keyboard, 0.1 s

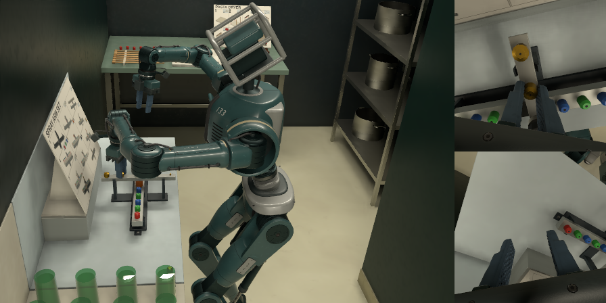R -280 828 1741, -10 99 -12, 76 0 -65, 44. L -312 931 1423, -1 100 0, 31 0 95, 17. Base. Camera 1043, 3 50 87, 100 -6 0

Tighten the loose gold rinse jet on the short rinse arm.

L> z14
